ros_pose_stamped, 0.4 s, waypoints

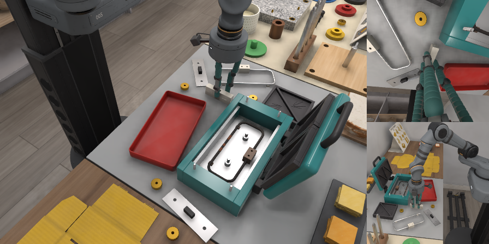R 494 104 34, 0 0 -100, 84 -54 -1, 27. Base. Camera 748 -508 647, -35 54 -77, 84 55 1
pose: {position: {x: 0.4938, y: 0.1036, z: 0.0341}, orientation: {x: -0.878, y: -0.479, z: 0.001, w: 0.002}}
gripper: {position: 0.0269}
base: {forward: 0.0000, left: 0.0000, turn_left: 0.000}

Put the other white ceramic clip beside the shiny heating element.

pose: {position: {x: 0.4939, y: 0.1036, z: 0.0343}, orientation: {x: -0.878, y: -0.479, z: 0.001, w: 0.002}}
gripper: {position: 0.0431}
